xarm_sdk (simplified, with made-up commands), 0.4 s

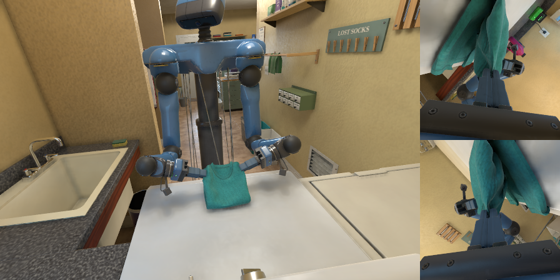R 448 -89 1038, -6 94 -34, -49 -33 -81, 3. L 441 78 1039, 6 -94 -34, 52 -26 81, 3. Base. Camera 1113 -103 1478, -91 7 -40, 11 99 -7
right.set_servo_cartesian([448.3, -89.3, 1037.8, -112.9, 28.5, -7.9])
right.set_gripper_position(29)
left.set_servo_cartesian([440.6, 78.4, 1038.7, 112.5, 28.1, 14.7])
left.set_gripper_position(26)
base.move(0.0, 0.0, 0.0)

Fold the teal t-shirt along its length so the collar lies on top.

right.set_servo_cartesian([447.6, -89.8, 1036.1, -113.0, 27.8, -7.7])
right.set_gripper_position(9)
left.set_servo_cartesian([439.7, 78.3, 1037.6, 112.7, 27.6, 14.5])
left.set_gripper_position(4)
base.move(-0.1, 0.0, 0.0)
